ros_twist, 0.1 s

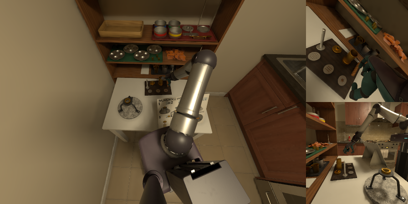R 625 -221 144, 0 0 -100, 99 -11 0, 32, tips 16 15 107, 16 79 108, 6 43 74, -10 40 66, -21 39 60. Base. Camera 8 131 922, 49 -16 -86, -31 -95 0

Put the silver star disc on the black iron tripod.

twist: {linear: {x: -0.002, y: -0.005, z: -0.075}, angular: {x: 0.00, y: 0.00, z: 0.00}}
gripper: {position: 0.032}
thumb: {thumb_x: 0.000, thumb_y: 0.000, thumb_z: 0.000}
index: {index_x: 0.000, index_y: 0.000, index_z: 0.000}
middle: {middle_x: 0.000, middle_y: 0.000, middle_z: 0.000}
ring: {ring_x: 0.000, ring_y: 0.000, ring_z: 0.000}
little: {little_x: 0.000, little_y: 0.000, little_z: 0.000}
cmd_vel: {linear: {x: 0.000, y: 0.000}, angular: {z: 0.00}}
